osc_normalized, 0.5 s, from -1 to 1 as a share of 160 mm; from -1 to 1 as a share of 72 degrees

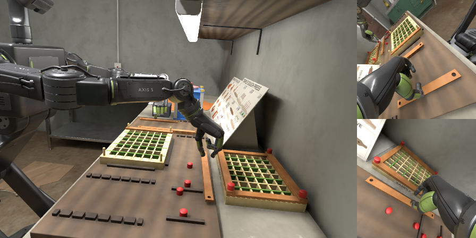R 723 -149 936, 0 0 -100, 100 2 0, 7, tips 15 31 124, 15 63 125, 6 43 74, -10 40 66, -22 39 60. L 472 355 884, 0 0 -100, -1 100 0, 19, tips 17 -23 107, 17 -71 108, 6 -43 74, -10 -40 66, -21 -39 60. Base. Camera 658 -793 1232, -6 96 -28, 99 8 7

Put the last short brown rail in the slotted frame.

[0.000, 0.000, 0.000, 0.000, 0.000, 0.000, 0.86, 0.000, 0.000, 0.000, 0.000, 0.000, 0.000, 0.000, 0.000, 0.000, 0.000, 0.000, 0.000, 0.000, 0.000, 0.000, -0.004, 0.195, -0.037, 0.000, 0.000, 0.000, 0.60, 0.000, 0.000, 0.000, 0.000, 0.000, 0.000, 0.000, 0.000, 0.000, 0.000, 0.000, 0.000, 0.000, 0.000, 0.000, 0.000, 0.000, 0.000]
